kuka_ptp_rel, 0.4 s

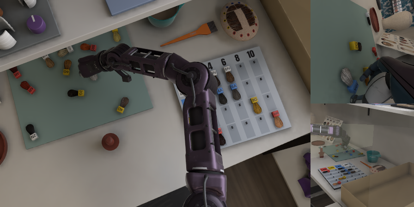R joints 84 36 -113 72 -54 21 94, 624 -116 34, 50 -4 -87, 7 100 0, 19, tips 13 17 104, 13 61 105, 5 37 62, -8 34 56, -18 33 50. Torso joints 600. Base. Camera 177 -104 1130, 20 -12 -97, -52 -85 0

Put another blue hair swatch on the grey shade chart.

PTP_REL {A1 -1.53, A2 -0.42, A3 0.88, A4 -1.24, A5 0.36, A6 -0.05, A7 -1.39}
GRIP(10.9)
SET_thumb({thumb_x 0.0, thumb_y 7.0, thumb_z 0.0})
SET_index({index_x 0.1, index_y -4.3, index_z 0.1})
